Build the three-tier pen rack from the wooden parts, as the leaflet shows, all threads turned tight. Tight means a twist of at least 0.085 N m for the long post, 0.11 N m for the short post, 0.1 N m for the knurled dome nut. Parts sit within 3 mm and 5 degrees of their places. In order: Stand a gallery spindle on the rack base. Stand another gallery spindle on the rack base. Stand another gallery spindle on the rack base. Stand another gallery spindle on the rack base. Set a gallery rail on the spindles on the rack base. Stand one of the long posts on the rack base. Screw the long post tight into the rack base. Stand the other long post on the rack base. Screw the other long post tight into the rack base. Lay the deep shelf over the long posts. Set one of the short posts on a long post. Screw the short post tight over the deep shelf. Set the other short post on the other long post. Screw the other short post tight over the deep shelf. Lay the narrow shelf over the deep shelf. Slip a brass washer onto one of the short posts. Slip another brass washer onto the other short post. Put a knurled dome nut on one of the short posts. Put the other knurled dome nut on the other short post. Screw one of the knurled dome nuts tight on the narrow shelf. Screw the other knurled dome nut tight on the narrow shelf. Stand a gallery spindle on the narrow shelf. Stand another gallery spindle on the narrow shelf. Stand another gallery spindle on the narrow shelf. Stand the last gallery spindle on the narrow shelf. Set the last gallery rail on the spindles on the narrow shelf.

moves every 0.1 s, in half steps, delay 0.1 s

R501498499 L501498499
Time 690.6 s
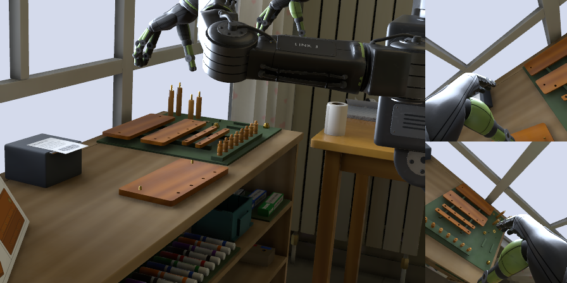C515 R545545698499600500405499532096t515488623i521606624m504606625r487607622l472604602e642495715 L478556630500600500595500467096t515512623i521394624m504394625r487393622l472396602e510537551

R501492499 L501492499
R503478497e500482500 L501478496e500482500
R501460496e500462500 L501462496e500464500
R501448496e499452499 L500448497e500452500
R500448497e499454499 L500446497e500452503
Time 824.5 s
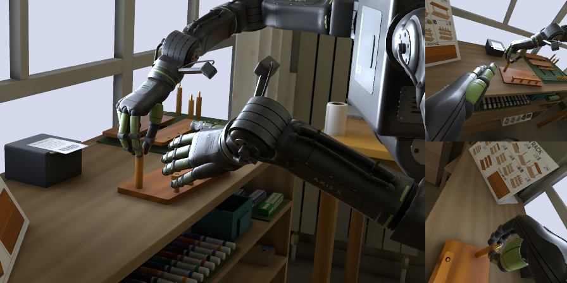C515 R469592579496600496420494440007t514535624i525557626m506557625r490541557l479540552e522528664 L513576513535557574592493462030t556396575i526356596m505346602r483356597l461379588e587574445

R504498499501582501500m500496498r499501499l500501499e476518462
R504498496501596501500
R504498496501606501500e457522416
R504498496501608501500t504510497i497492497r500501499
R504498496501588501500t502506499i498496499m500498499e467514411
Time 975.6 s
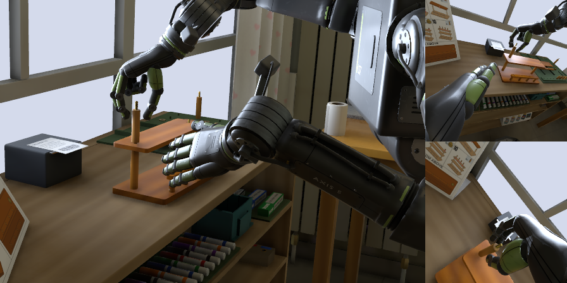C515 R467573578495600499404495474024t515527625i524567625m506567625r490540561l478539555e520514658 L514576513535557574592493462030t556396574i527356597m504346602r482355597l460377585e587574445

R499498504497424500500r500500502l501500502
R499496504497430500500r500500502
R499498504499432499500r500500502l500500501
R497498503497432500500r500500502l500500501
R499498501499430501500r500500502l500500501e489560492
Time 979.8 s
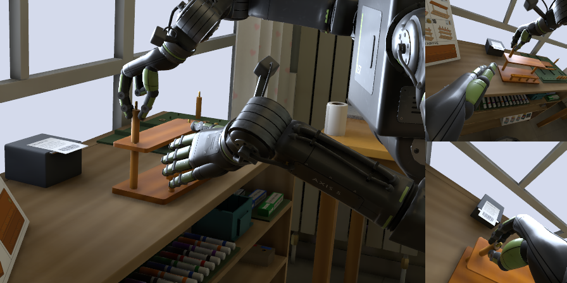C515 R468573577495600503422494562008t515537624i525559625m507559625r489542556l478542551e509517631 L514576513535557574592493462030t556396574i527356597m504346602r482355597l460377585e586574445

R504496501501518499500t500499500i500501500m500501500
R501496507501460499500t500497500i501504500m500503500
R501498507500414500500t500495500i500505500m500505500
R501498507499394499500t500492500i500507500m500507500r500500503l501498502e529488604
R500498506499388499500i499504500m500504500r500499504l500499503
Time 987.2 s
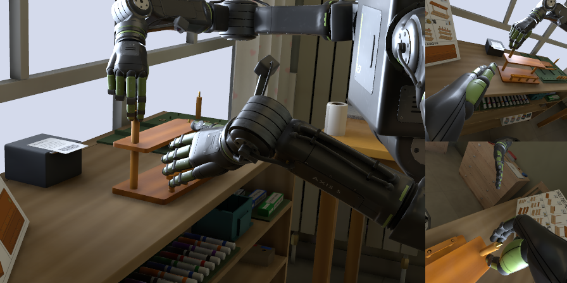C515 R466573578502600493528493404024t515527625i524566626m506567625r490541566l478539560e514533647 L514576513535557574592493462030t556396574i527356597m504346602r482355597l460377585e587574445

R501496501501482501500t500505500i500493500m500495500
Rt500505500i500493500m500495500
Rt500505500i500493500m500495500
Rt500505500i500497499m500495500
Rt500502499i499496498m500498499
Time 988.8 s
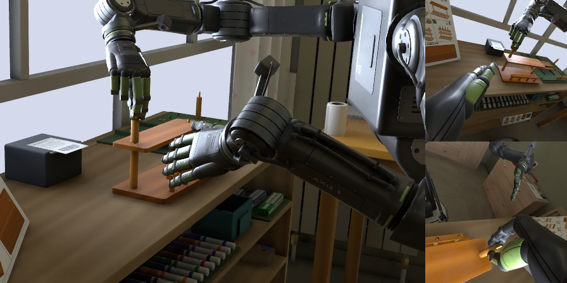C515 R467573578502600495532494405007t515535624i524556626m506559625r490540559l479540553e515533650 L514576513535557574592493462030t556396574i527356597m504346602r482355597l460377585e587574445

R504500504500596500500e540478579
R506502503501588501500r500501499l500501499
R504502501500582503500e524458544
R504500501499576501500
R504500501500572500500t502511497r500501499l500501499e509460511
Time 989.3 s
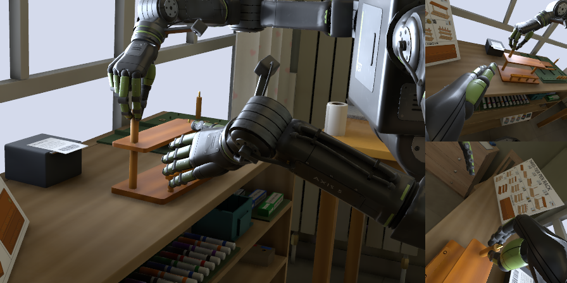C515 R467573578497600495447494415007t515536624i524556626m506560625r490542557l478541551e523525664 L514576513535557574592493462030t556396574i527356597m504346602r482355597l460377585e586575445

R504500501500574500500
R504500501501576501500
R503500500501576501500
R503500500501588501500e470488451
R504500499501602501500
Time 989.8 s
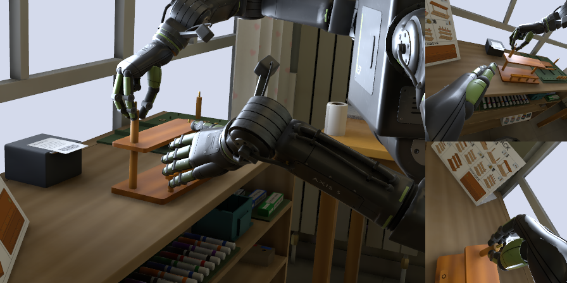C515 R467573578495600497408494462007t515536624i524556626m506560625r490542556l478542551e519519659 L514576513535557574592493462030t556396574i527356597m504346602r482355597l460377585e586574445

R503500500503610500500
R501500499503612500500e455498394
R503500500503612500500e462494387
R503500500503610500500t502509497e473472384
R503498500503580500500t501504499i499497499m500497499e486466411
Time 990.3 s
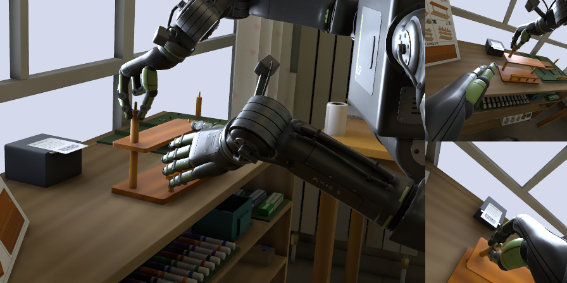C515 R467573577495600502418495558007t515536624i524556626m506560625r490542556l478542551e510517633 L514576513535557574592493462030t556396574i527356597m504346602r482355597l460377585e586574445

Rt500499500i500501500m500501500
R504498504501476499500t500497500i500503500m500503500
R504498507501424499500t500495500i500504500m500504500
R504498507500396500500t500491500i500511499m500508500r500498502l500499501e525488595
R503498506500388500500t500494500i500512499m500506500r500498506l501498505e535490604
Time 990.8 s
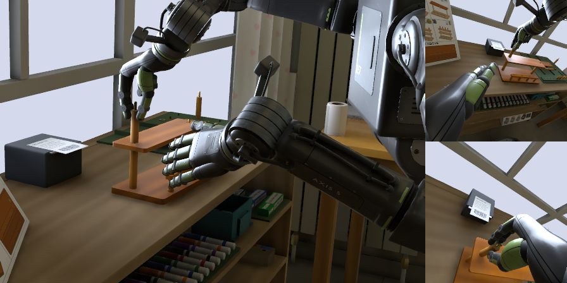C515 R467573577495600503413494549014t515532624i524560626m506564626r490542556l478542551e512513640 L514576513535557574592493462030t556396574i527356597m504346602r482355597l460377585e586574445

R500498506499388499500i499508499m500502500l500499504
R500498506499388499500i499501500l501498504e543510593
R500498506500400500500r500500502l500499504e540498573
R500496503499416501500i500497500r500500502l501499504
R500496503497426500500r500500502
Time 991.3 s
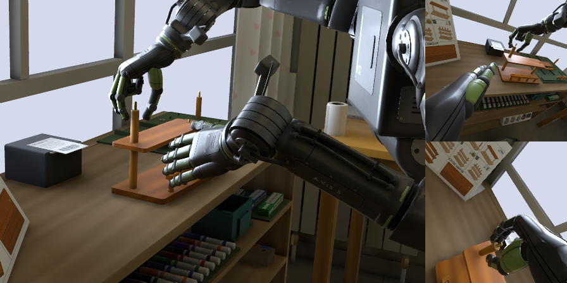C515 R467573578495600498414495450025t515527624i523567626m506567626r490540563l479539558e522513661 L514576513535557574592493462030t556396574i527356597m504346602r482355597l460377585e587574445

R499496504497430500500r500500502
R496496504497432500500r500500502
R497496503499434501500r500500502l500500501
R499498501500432500500e487564490
R501498501500422500500e480590475 Le499504499
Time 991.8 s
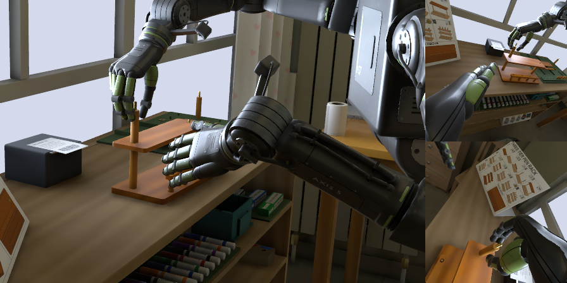C515 R466573579497600495454494412024t515527624i523566626m506567626r490540565l479539559e522521663 L514576513535557574592493462030t556396574i527356597m504346602r482355597l460377585e586575445

R501500501499414499500e471584452
R500498503499406499500
R499498501500396500500t500501500i500498500m500498500
R500498500499416501500t500505500i500495500m500494500
R503496497499460501500i500495500
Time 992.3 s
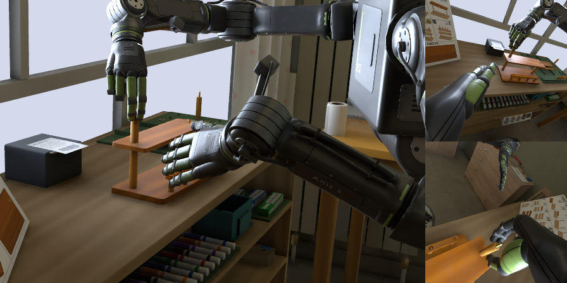C515 R466573579502600494534493406023t515528624i523565626m506566626r490540566l479539560e513533645 L514576513535557574592493462030t556396574i527356597m504346602r482355597l460377585e587574446

Rt500504500i500494500m500494500
R503498506t500504500i500494500m500494500
Rt500504500i500494500m500494500
R500498503501500499500t500504500i500494499m500499499
Rt500501500i500498499m500497499
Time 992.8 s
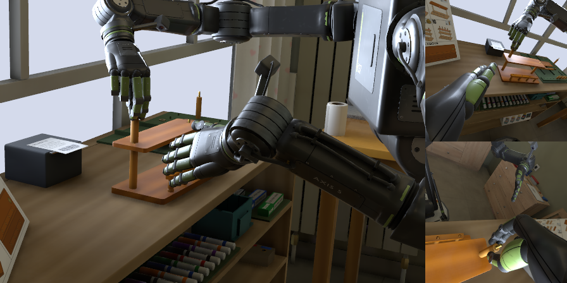C515 R466573578502600494543493410010t515534625i524558626m506559627r490540566l479539560e512533643 L514576513535557574592493462030t556396574i527356597m504346602r482355597l460377585e587574446

Rt500505499i499497499m500496498l500500499
Rt501508497i499495498m500494497r500500497l501500497
hold
hold
Rm499495498r500500497l500500497
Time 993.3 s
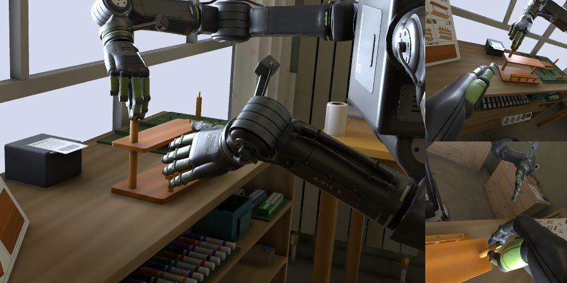C515 R466573578503600494543494410008t515534624i524557625m507558625r491540563l479539557e512533643 L514576513535557574592493462030t556396574i527356597m504346602r482355597l460377585e587574445

Rt500507498
Rr500500497
Rr499500497l501501498
R503498503501528501500
R503500503501574501500e533500580
R504500504499596501500r500501498l500501499
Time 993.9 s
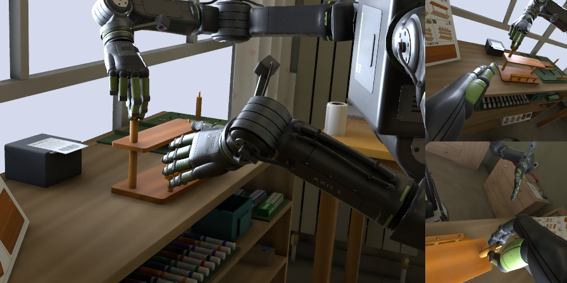C515 R466573578501600495520495402008t515534624i524556625m506558625r490540559l479540553e515533651 L514576513535557574592493462030t556396574i527356597m504346602r482355597l460377585e587574445

R506500506499594501500t501508498e539474577
R504500504500588500500t502510497i498495498m500494498l500501499e532460556
R504500501500582500500m500493497r500501499l500501499
R504500501499576501500i498494498
R506500503500572503500r500501499l500501499e507490513
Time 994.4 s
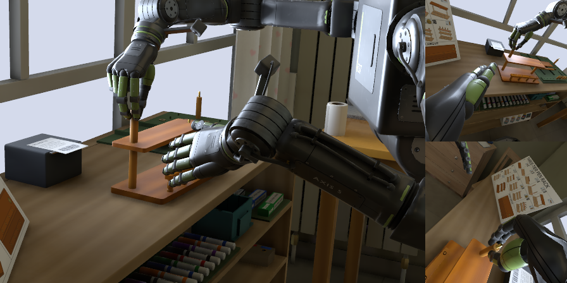C515 R466573578498600495450494414007t514535624i524556625m506558626r490541557l479541552e523525664 L514576513535557574592493462030t556396574i527356597m504346602r482355597l460377585e587574446

R506500503501574501500
R504500501500578500500
R504500501501584501500r499501499
R503500500501596501500
R503500500501606501500e455492420
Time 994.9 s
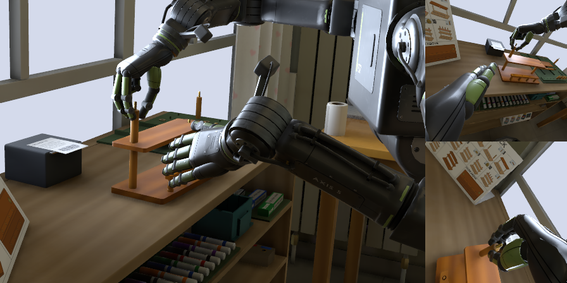C515 R467573578494600498403494477007t515536624i524557625m506559626r490543556l478542551e519524658 L514576513535557574592493462030t556396574i527356597m504346602r482355597l460377585e587574446

R503498500501612501500
R501498499503614500500e455498386
R501500499503614500500e464478380
R504498499503602500500t501507498i499496498m500495498e476454390
R504496501503562500500t501502500i500499500m500499500e489456428
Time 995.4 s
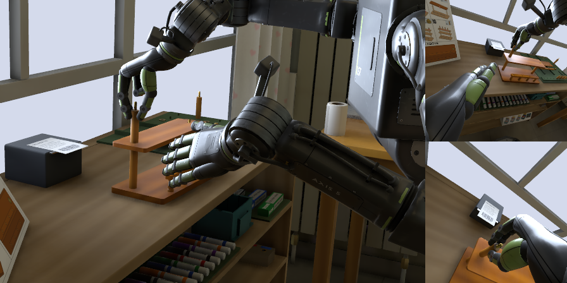C515 R467573578495600503423494564007t515535624i524557625m506558625r489543556l478542551e509519632 L514576513535557574592493462030t556396574i527356597m504346602r482355597l460377585e586574445

R503496503501510499500t500499500i500502500m500501500e500466477
R501498504501454499500t500497500i500504500m500503500e510468532
R503498506501412499500t500494500i500506500m500506500r500500501
R503498506500392500500t500491500i500509500m500508499r500498503l500500503
R501498507499388499500t500495500i500507500m500506499r500498506l501498505
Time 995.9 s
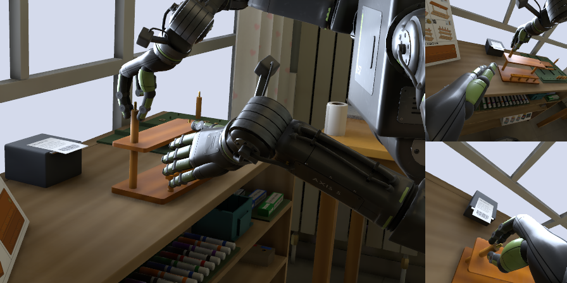C515 R467573578494600503409494541017t515531624i524562625m506563626r490543556l478542551e513513643 L514576513535557574592493462030t556396574i527356597m504346602r482355597l460377585e587574445

R500498506499388499500i500503500m500502500r500499504l501497505
R499498504500392500500l501498504
R500498506500406500500r500500502l500500503e536506563
R500498506497420500500l500500502
R499496504497428500500r500500502l500500502
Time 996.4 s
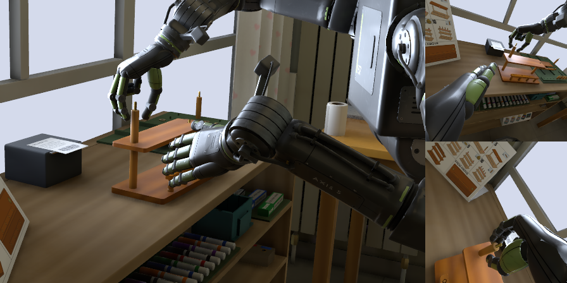C515 R467574579495600498413495451025t515527624i524567626m506567626r490541562l478540558e522515662 L514576513535557574592493462030t556396574i527356597m504346602r482355597l460377585e587574445

R497496503499430499500r500500502
R497496503499432499500r500500502
R499498501497434500500r500500502e491546494
R499498501499426501500e484574482 Le501500499
R501498501500416500500e476590459
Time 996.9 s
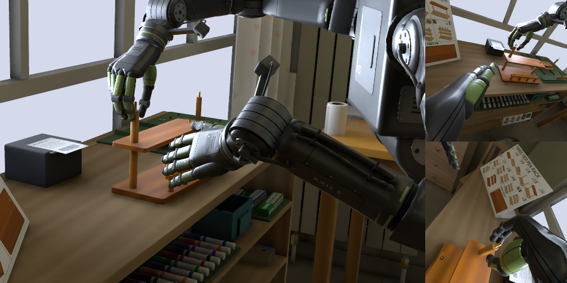C515 R466573579498600495459494409024t515527624i524566626m506567626r490541565l478539559e521525662 L514576513535557574592493462030t556396574i527356597m504346602r482355597l460377585e587574445

R500500503499408499500
R499500501499400499500
R500498500499406501500t500504501i500494500m500494500
R503496497499442501500
R503496500t500504501i500494500m500494500
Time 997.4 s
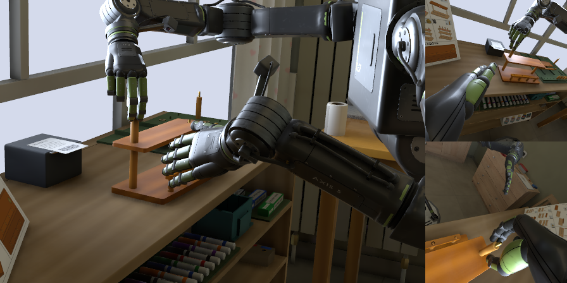C515 R465573579503600493539493408020t515529624i524564626m506564626r490541565l478539559e513534644 L513576513535557574592493462030t556396574i527356597m504346602r482355597l460377585e587574446

Rt500506500i500494500m500494500
Rt500506500i500494500m500494500
Rt500507499i499498499m500494499
Rt500503499i499497499m500498499
Rt501506498i499495498m500496498
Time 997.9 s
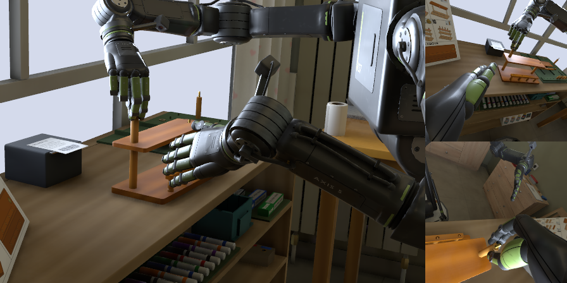C515 R466573579503600494542493409009t515535625i524559626m506558626r490541565l478539559e512533643 L514576513535557574592493462030t556396574i527356597m504346602r482355597l460377585e587574446

Rt501510497i499492498m500495497r500500498l501500498
Rt501513496i498491498m500493497r500500497
Rt501512496l501501497
Ri498492497r500500497
Rr500500497l501500498
Rl500500498
Rr500501497l500500498
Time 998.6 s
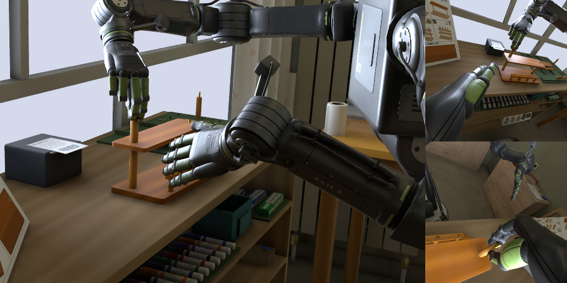C515 R466573579503600494542493409007t515536624i524558626m507557626r490541561l479540555e512533643 L514576513535557574592493462030t556396574i527356597m504346602r482355597l460377585e587574445

R503498503500514500500
R504500504501554501500r500501497l500501498
R506500506501590501500
R507500507500596500500e542486586
R506500506500590500500r500501498l500501498e537468568
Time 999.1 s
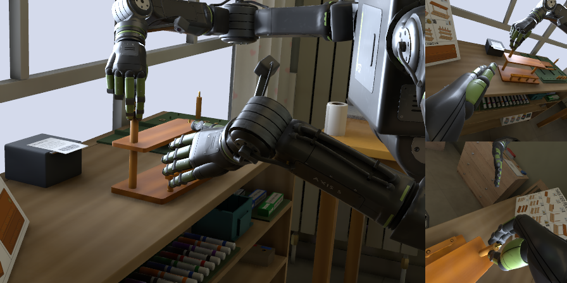C515 R466573579499600495490495401007t514536624i524558626m507558626r490542557l478541552e519533658 L514576513535557574592493462030t556396574i527356597m504346602r482355597l460377585e587574445

R507500504500584500500e527464546
R507500504499578501500e519462532
R507502501499576501500e510486515 Le496510499
R508500500500578500500e500504500 Le497500500
R508500500500580500500
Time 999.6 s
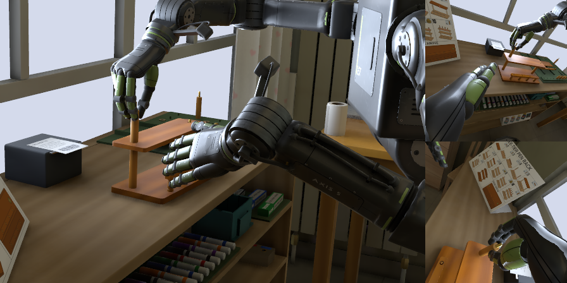C515 R467573579496600496422494438007t514536624i524558626m507558626r490542556l478542551e523527665 L514576513535557574592493462030t556396574i527356597m504346602r482355597l460377585e586574445

R506500500501584501500
R506500497501594501500t504511497r500501500
R506500497501606501500
R504500496501610501500e451498404
R504500496501612501500e454496390
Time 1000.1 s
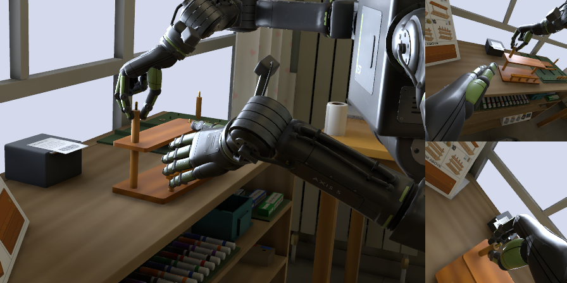C515 R467573579494600501403494524007t515536624i525558626m507558626r490543556l478542551e515527650 L514576513535557574592493462030t556396574i527356597m504346602r482355597l460377585e586574445

R506500494503612500500e461470383 Le500500500
R504500493501606499500t502509497i498494498m499494497e472446386
R504498496503570500500t501503499i499497499m500498499e487452422
R504496499501522501500t500499500i500501500m500501500e497468469
R501498501500466500500t500497500i500503500m500503500e507468524
